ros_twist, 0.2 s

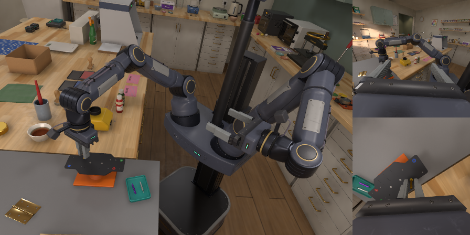R 630 -123 89, 0 0 -100, 27 -96 0, 15. L 358 215 341, 7 -100 -7, -100 -6 -3, 110. Camera 848 453 702, -62 -52 -59, -71 69 14

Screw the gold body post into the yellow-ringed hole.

right_twist: {linear: {x: 0.001, y: -0.005, z: -0.001}, angular: {x: -0.02, y: -0.03, z: 2.22}}
right_gripper: {position: 0.015}
left_twist: {linear: {x: 0.000, y: 0.000, z: 0.000}, angular: {x: 0.00, y: 0.00, z: 0.00}}
left_gripper: {position: 0.110}
